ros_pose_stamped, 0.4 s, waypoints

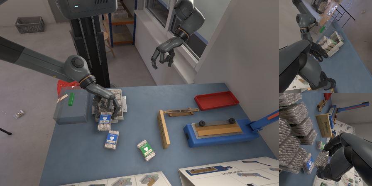R 583 -157 112, 60 -31 -73, 51 86 5, 43, tips 17 16 123, 26 76 124, 6 76 124, -13 42 57. L 509 179 195, 26 -13 -96, 26 96 -6, 62, tips 17 -8 124, 27 -85 125, 6 -86 125, -13 -40 67. Camera 869 -224 617, -49 39 -78, 53 84 8
right_pose: {position: {x: 0.5831, y: -0.1571, z: 0.1121}, orientation: {x: 0.254, y: 0.895, z: -0.073, w: 0.358}}
right_gripper: {position: 0.0431}
right_thumb: {thumb_x: 0.0169, thumb_y: 0.0164, thumb_z: 0.1233}
right_index: {index_x: 0.0262, index_y: 0.0760, index_z: 0.1244}
right_middle: {middle_x: 0.0056, middle_y: 0.0760, middle_z: 0.1245}
right_ring: {ring_x: -0.0135, ring_y: 0.0420, ring_z: 0.0569}
left_pose: {position: {x: 0.5090, y: 0.1789, z: 0.1946}, orientation: {x: 0.128, y: 0.981, z: -0.047, w: 0.139}}
left_gripper: {position: 0.0615}
left_thumb: {thumb_x: 0.0166, thumb_y: -0.0076, thumb_z: 0.1235}
left_index: {index_x: 0.0271, index_y: -0.0854, index_z: 0.1245}
left_middle: {middle_x: 0.0056, middle_y: -0.0859, middle_z: 0.1247}
left_ring: {ring_x: -0.0131, ring_y: -0.0401, ring_z: 0.0666}

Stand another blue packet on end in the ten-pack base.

right_pose: {position: {x: 0.5510, y: -0.0122, z: 0.1487}, orientation: {x: 0.099, y: 0.894, z: -0.030, w: 0.437}}
right_gripper: {position: 0.0287}
right_thumb: {thumb_x: 0.0179, thumb_y: 0.0318, thumb_z: 0.1206}
right_index: {index_x: 0.0257, index_y: 0.0690, index_z: 0.1234}
right_middle: {middle_x: 0.0056, middle_y: 0.0679, middle_z: 0.1225}
right_ring: {ring_x: -0.0132, ring_y: 0.0412, ring_z: 0.0573}
left_pose: {position: {x: 0.5691, y: 0.1508, z: 0.2321}, orientation: {x: 0.051, y: 0.996, z: -0.020, w: -0.077}}
left_gripper: {position: 0.0620}
left_thumb: {thumb_x: 0.0166, thumb_y: -0.0074, thumb_z: 0.1235}
left_index: {index_x: 0.0276, index_y: -0.0855, index_z: 0.1245}
left_middle: {middle_x: 0.0056, middle_y: -0.0861, middle_z: 0.1248}
left_ring: {ring_x: -0.0133, ring_y: -0.0401, ring_z: 0.0659}
